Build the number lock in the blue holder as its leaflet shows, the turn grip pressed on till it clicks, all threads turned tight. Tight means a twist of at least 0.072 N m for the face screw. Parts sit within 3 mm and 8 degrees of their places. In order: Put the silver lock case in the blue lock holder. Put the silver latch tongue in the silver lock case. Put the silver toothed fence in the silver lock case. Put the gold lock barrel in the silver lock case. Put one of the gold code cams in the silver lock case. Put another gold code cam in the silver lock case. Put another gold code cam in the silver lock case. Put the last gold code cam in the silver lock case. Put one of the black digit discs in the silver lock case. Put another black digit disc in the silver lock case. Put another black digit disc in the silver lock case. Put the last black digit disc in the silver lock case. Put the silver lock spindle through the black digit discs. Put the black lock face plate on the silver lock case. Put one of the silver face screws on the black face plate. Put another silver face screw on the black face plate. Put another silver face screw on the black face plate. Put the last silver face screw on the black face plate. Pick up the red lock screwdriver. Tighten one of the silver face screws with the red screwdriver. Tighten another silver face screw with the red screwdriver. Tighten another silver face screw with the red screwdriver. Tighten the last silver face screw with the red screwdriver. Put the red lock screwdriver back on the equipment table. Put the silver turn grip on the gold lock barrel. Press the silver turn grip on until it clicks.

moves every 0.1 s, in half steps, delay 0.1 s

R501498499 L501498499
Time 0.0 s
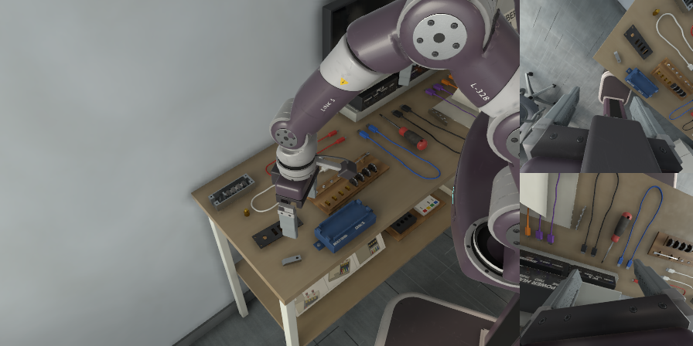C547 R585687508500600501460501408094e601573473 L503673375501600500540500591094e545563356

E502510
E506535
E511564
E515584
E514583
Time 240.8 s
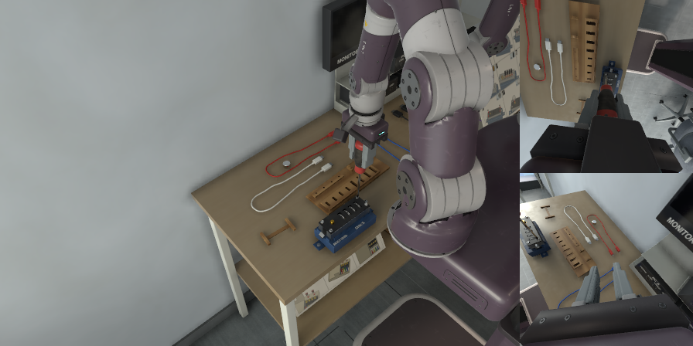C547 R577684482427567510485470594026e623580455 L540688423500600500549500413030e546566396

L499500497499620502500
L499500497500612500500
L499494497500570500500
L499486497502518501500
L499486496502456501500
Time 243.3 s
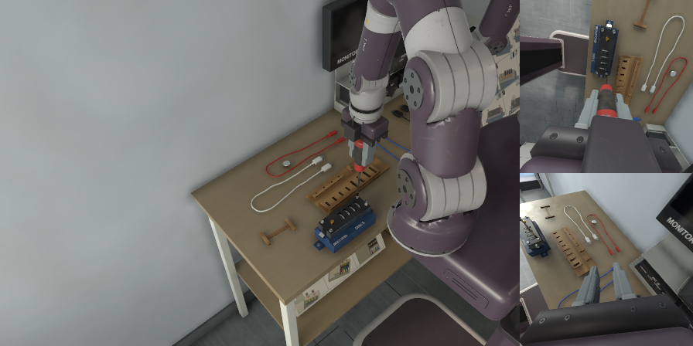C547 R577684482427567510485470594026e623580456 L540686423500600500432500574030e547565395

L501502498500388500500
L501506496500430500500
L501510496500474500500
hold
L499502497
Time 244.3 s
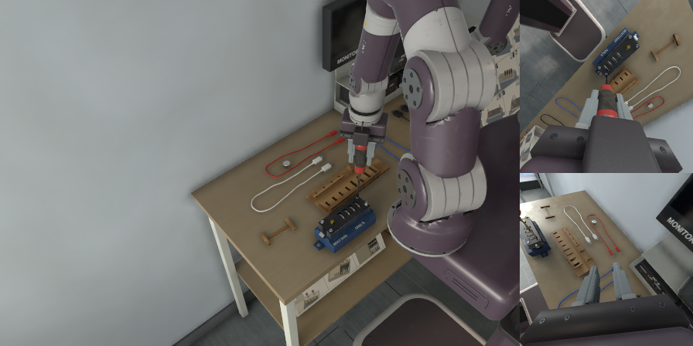C547 R577684482427567510485470594026e623580456 L540688423500600500409500541030e546566396

L499500496500620500500
L499502496500618500500
L501502498499620502500
L501502498499620502500
L501502498499620502500
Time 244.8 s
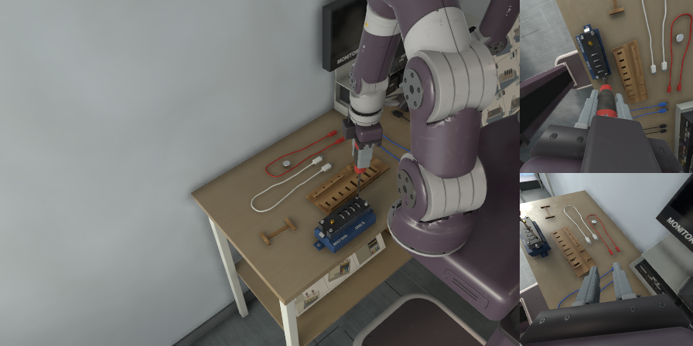C547 R577684482427567510485470594026e623580456 L540688423500600500496500600030e546566396

L499502496500620500500
L499502496500620500500
L499502496499620502500
L499502497499620504500
L499502497499620502500
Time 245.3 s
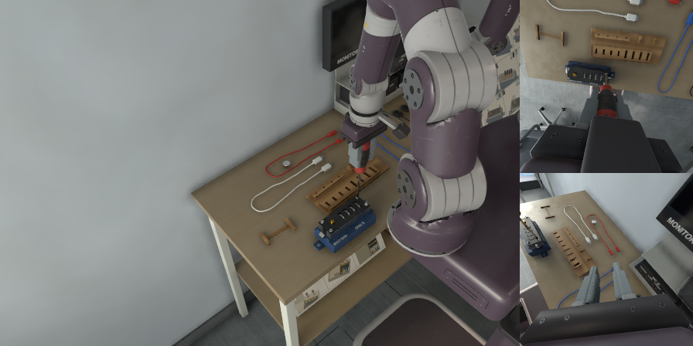C547 R577684482427567510485470594026e623580456 L540688423500600501588499548030e546566396

L499502497499620502500
L499502497499620502500
L499502497499620502500
L499502497501620503500
L499502497501620503500
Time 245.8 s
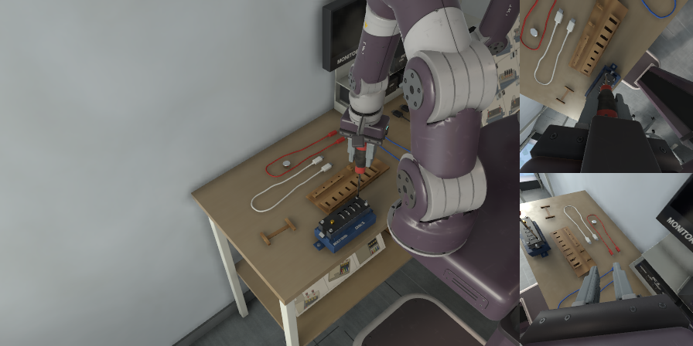C547 R577684482427567510485470594026e623580456 L540688423501600500582499443030e546566396

L499502497501620503500
L499502497499620502500
L498502499499620502500
L499500497499612502500
L499494497502570501500
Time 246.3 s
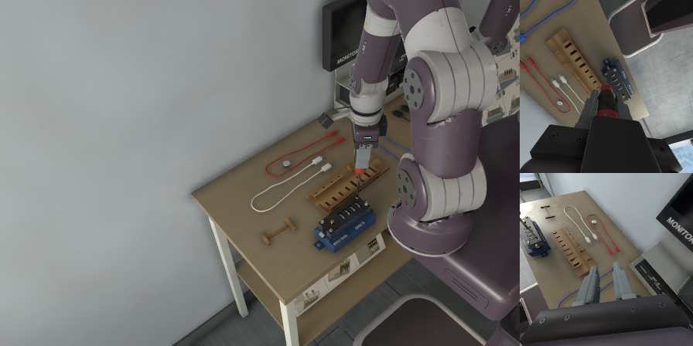C547 R577684482427567510485470594026e623580456 L540688423500600500485500401030e546566396

L499488497502518501500
L499488497500454500500
L501494498500406500500
L501496498500384500500
L501498498501382498500
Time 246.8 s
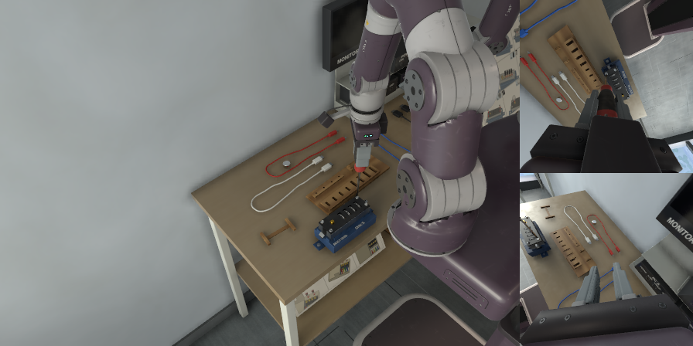C547 R577684482427567510485470594026e623580456 L540686423500600500511500401030e547565394

L501498498501382498500
L501498498501380498500
L501498498500378500500
L501498498500380500500
L501498498501382498500
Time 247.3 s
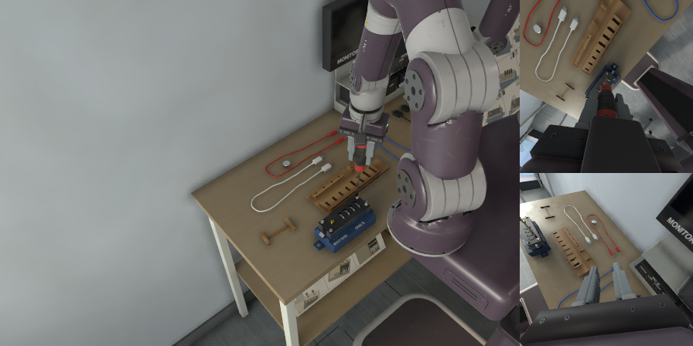C547 R577684482427567510485470594026e623580456 L540686423500600500594500465030e547565394

L501498498503380499500
L501498496501380498500
L501498496501380498500
L501498498500380500500
L501500498500380500500
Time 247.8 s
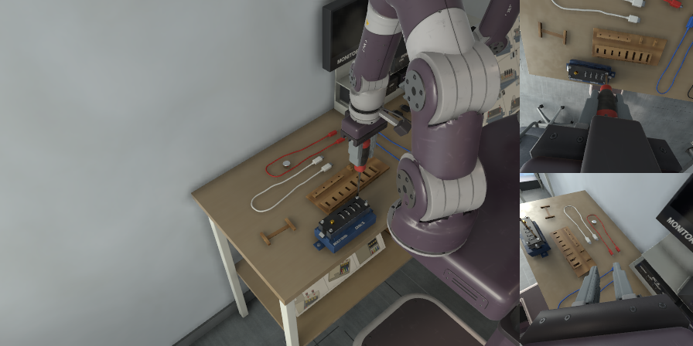C547 R577684482427567510485470594026e623580456 L540686423500600500573500569030e547565394

L501500498503380499500
L499498497503380499500
L499498496501380498500
L499498497500380500500
L501498498500380500500
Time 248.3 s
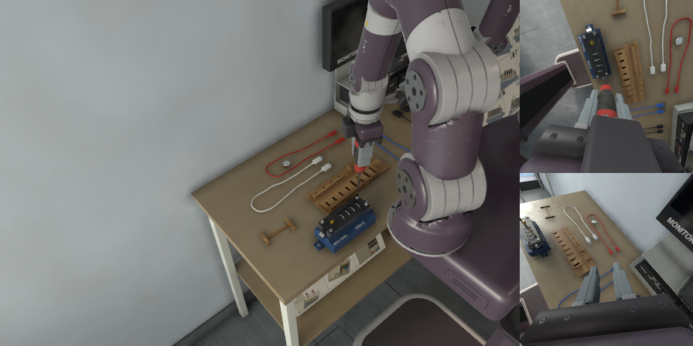C547 R577684482427567510485470594026e623580456 L540686423500600500471500596030e547565394

L501498498503380499500
L501500498503380499500
L499502496500388500500
L499506496500430500500
L501510498500476500500
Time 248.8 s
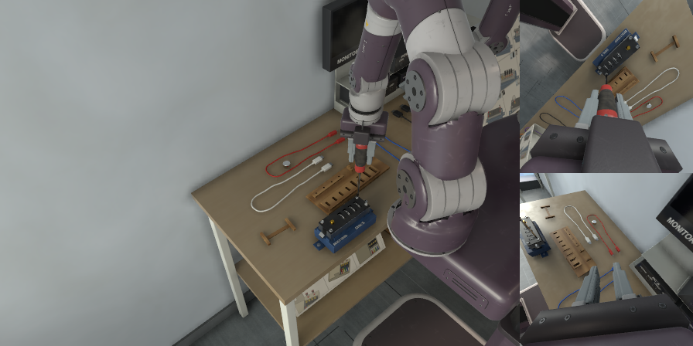C547 R577684482427567510485470594026e623580456 L540687423500600500402500522030e547566394

L501506498500496500500
hold
hold
L499502497500550500500
L499502497500600500500
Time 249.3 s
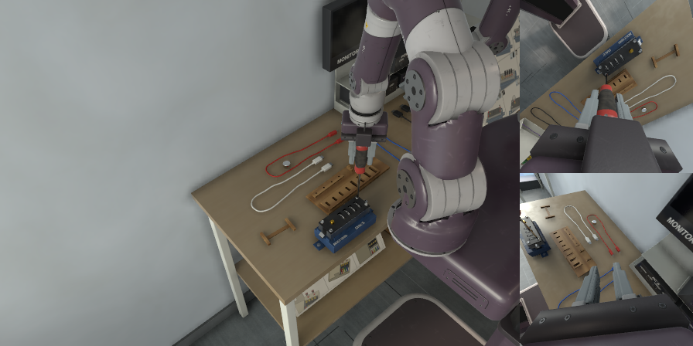C547 R577684482427567510485470594026e623580456 L540688423500600500402500521030e546566395

L499502497499620502500
L501502498499622502500
L501502498499622502500
L501502498499622502500
L499502497500622500500
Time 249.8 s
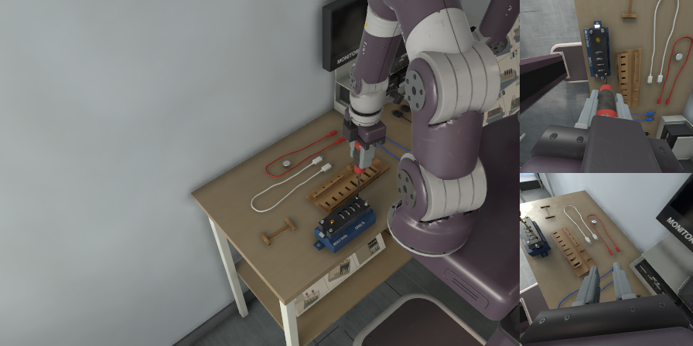C547 R577684482427567510485470594026e623580456 L540688423500600500473500596030e547566395

L499502497500622500500
L501502498499622502500
L501502498499622504500
L501502496499622502500
L499502496499622502500
